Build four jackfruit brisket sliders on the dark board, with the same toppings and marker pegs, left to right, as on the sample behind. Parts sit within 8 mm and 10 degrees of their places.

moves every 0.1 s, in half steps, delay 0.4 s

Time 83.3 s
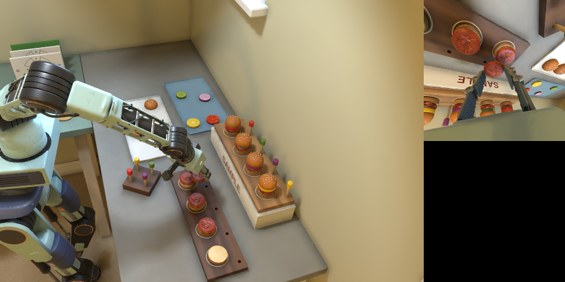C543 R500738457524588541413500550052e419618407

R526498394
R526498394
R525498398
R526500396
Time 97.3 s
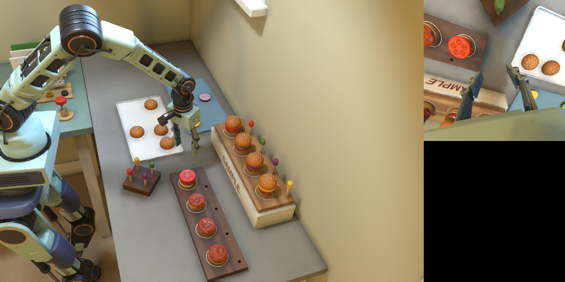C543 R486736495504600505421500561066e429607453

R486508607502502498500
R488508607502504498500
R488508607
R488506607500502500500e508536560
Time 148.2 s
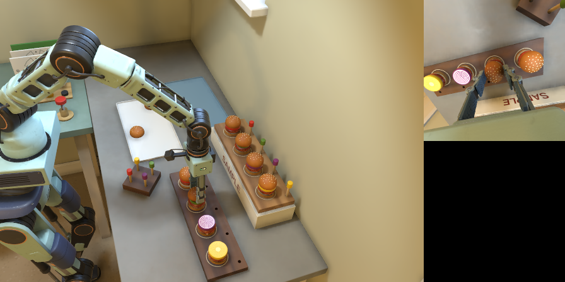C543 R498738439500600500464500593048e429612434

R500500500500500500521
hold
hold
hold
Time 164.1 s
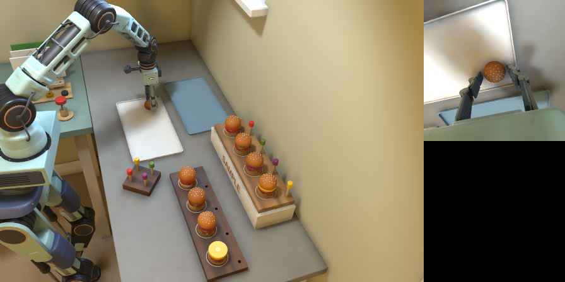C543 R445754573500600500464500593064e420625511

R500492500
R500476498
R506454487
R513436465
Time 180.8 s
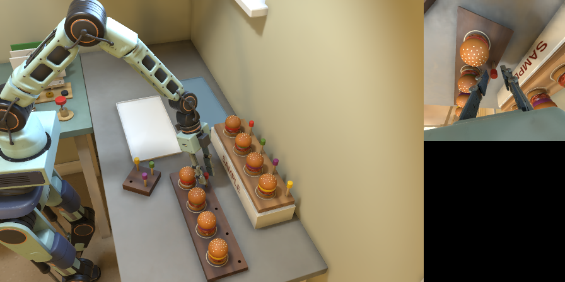C543 R505740459527594480558500582036e428607462

R448470511
R423486518e449462507
R406494522500498500500
R402498522
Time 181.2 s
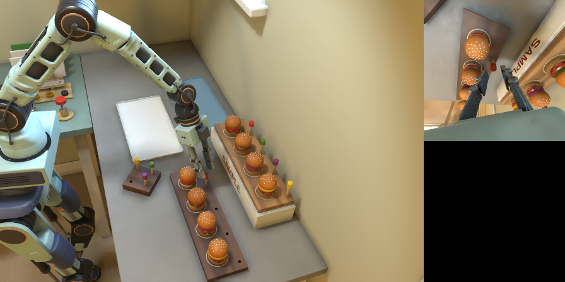C543 R504731459528594481558500582036e424603461

R400498523
R400498521500500500500
R400500521500498500500
R415506519
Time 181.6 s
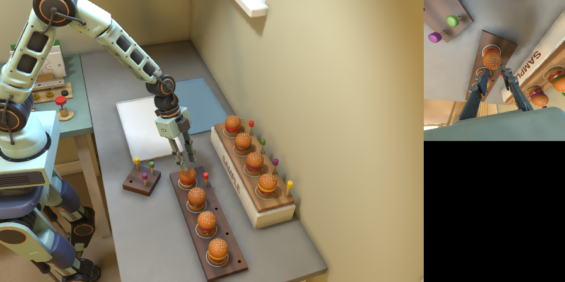C543 R486728463528594481557500582036e413595462

R436514514
R461516509
R481512504
hold
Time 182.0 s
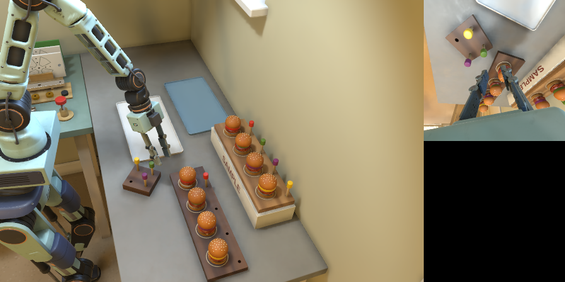C543 R465727468529594481556499583036e399588467

hold
hold
hold
R500512500
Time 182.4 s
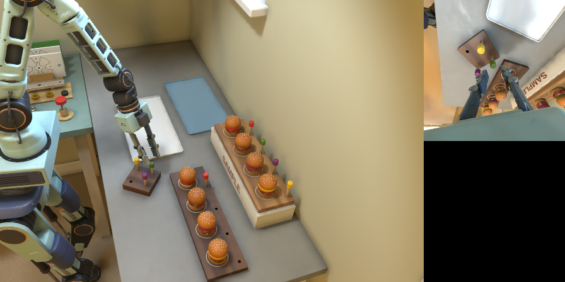C543 R458730470529594481556500583036e395587469

R500526500
R500538502
R500542502
R500532500
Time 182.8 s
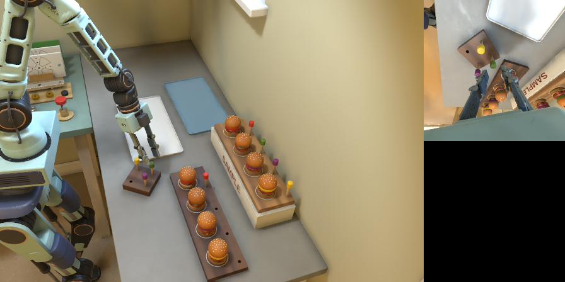C543 R458730470529594481556500583036e396587469

R500518500
hold
hold
hold
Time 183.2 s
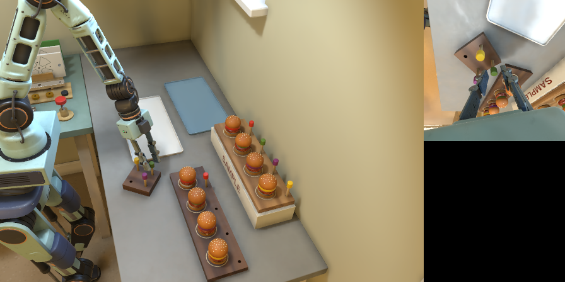C543 R458738470528594481556500583036e401591475

R500500500500500500476
hold
hold
hold
hold
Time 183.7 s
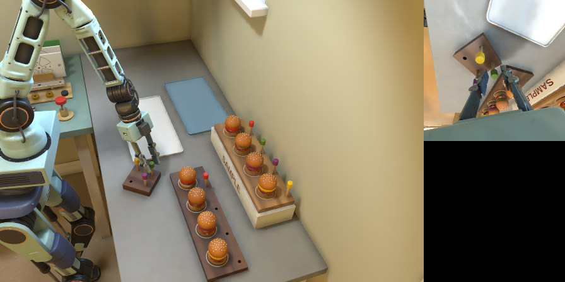C543 R458739470529594481556500583036e403592478

R500500500500500500493
R500492500
R500476500500500500504
R500452498
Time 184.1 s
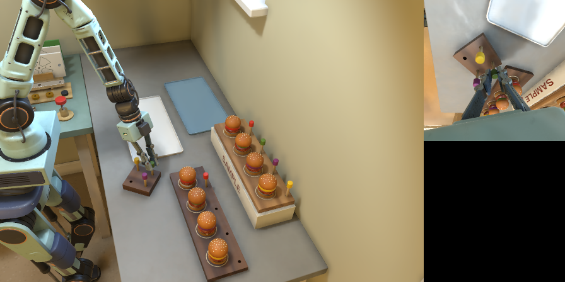C543 R458739470529594481556500583016e403592478

R500428498
R511414491
R529412482
R553422469
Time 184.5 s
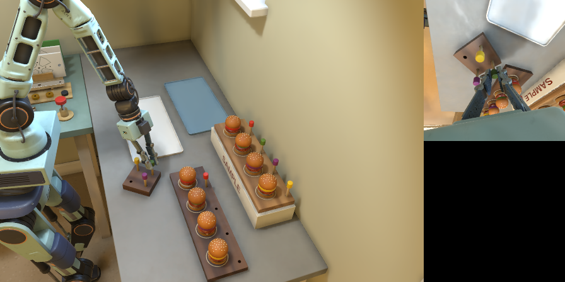C543 R458737470529594481556500583016e401591475

R570440459
R581460452498502500500
R588472447498504500500
R590482445
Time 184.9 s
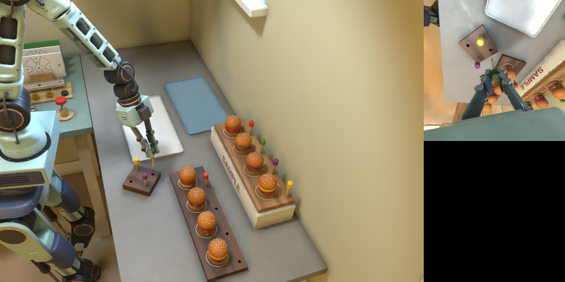C543 R461720468529594481556499583016e388584464

R590490445498502498500e557522481
R590500445498502498500
R590508445
R590518447500502498500
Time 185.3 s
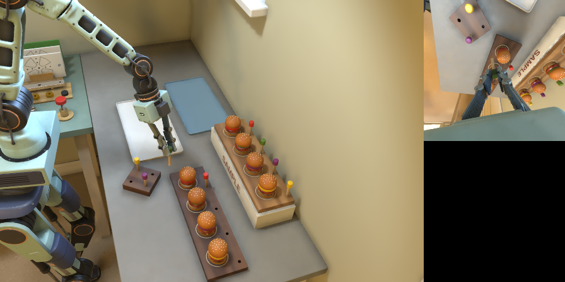C543 R480709457527594481557500582016e395586459

R583534448
R572554455498502498500
R557574467
R537578481
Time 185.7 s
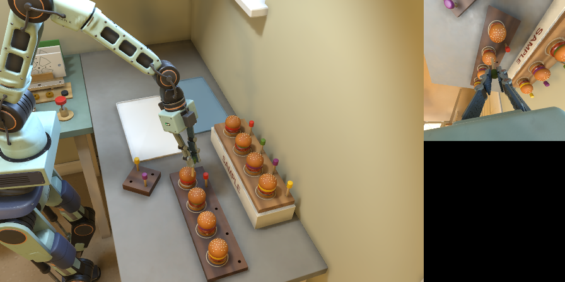C543 R497710446527594480558500581016e406591456

R517570492
R504548501500500498500
R500524502
R498508500
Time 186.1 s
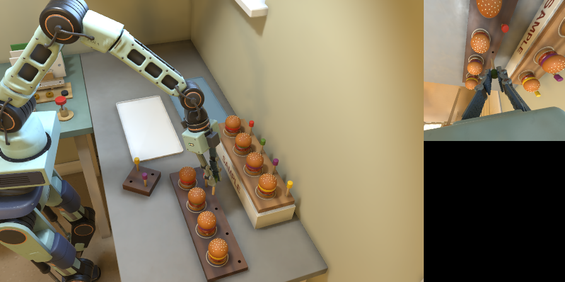C543 R513723435526594480560501580016e425604451

hold
hold
hold
R497514506
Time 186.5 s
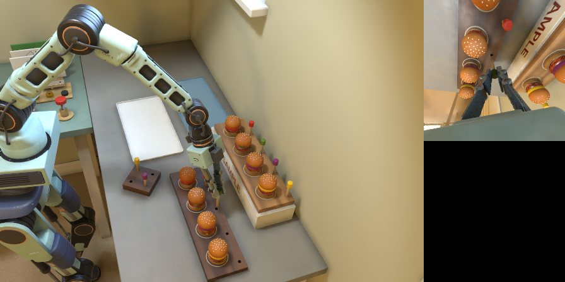C543 R514732435527594480560500580016e428607452

R495526507
R497526506
R502514500
R502510498
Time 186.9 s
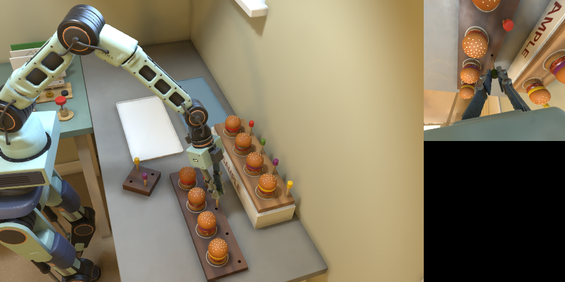C543 R514732435527594480560500580016e428607452

R500512500
R500516500
R500516500
R500512500
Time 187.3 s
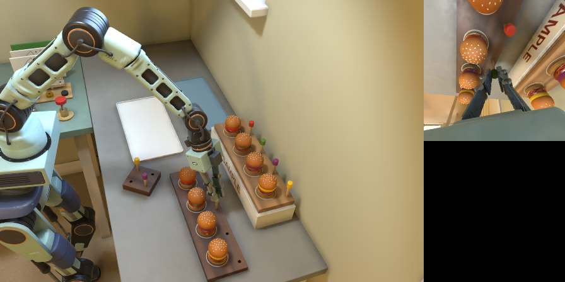C543 R514737436527594479560500580016e430609453

R500506500
hold
R500504500
hold
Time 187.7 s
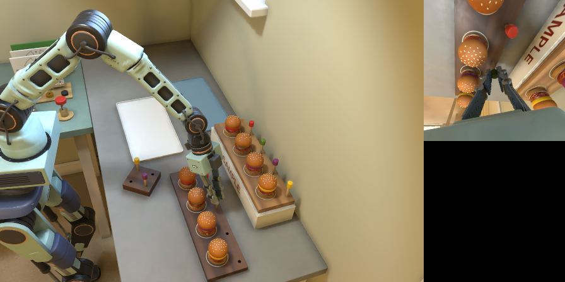C543 R514740436527594480560500580016e432611454

hold
R498504500500500500520
hold
hold
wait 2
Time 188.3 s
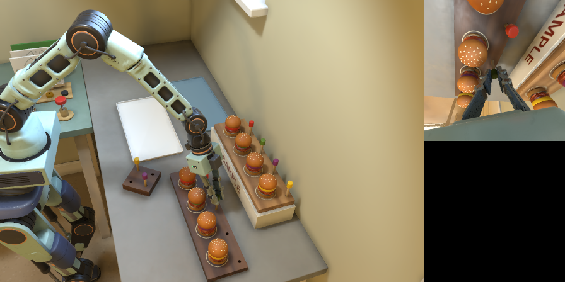C543 R514740436527594479560500580016e432611454

hold
R502490500
R502474500
R498458502
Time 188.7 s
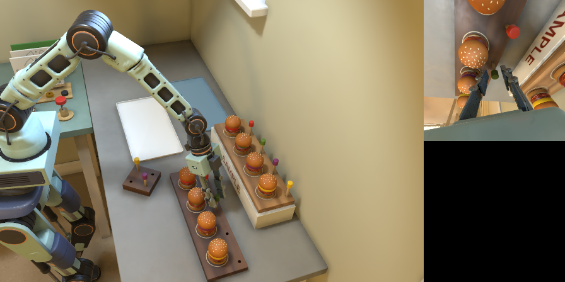C543 R513740436527594479560500580036e432611454

R492444501
R475446507
R445466517e453458504
R417486530
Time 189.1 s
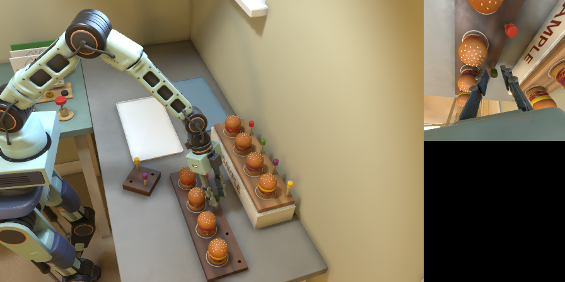C543 R514737436528594479560500580036e430608453

R403496534
R399500535500498500500
R397502535
R397502535
